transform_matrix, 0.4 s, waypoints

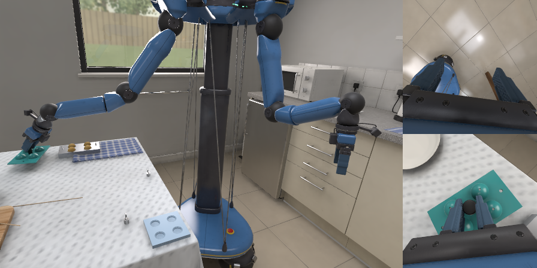R 302 -817 79, -6 -64 -77, -100 8 0, 25. L 420 468 156, 7 4 -100, 94 -35 6, 94. Base. Camera 1206 16 526, -94 -6 -34, -8 100 5
right matrix: -0.062 -0.996 -0.056 0.302 -0.764 0.084 -0.639 -0.817 0.642 0.003 -0.767 0.079; gripper: 0.025
left matrix: 0.343 0.936 0.075 0.420 0.938 -0.346 0.036 0.468 0.060 0.058 -0.997 0.156; gripper: 0.094
base: 0.000 0.000 0.000

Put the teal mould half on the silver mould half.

right matrix: -0.392 -0.857 -0.334 0.276 -0.656 0.515 -0.552 -0.790 0.645 0.003 -0.764 0.112; gripper: 0.015
left matrix: 0.343 0.936 0.075 0.420 0.938 -0.346 0.036 0.468 0.059 0.058 -0.997 0.156
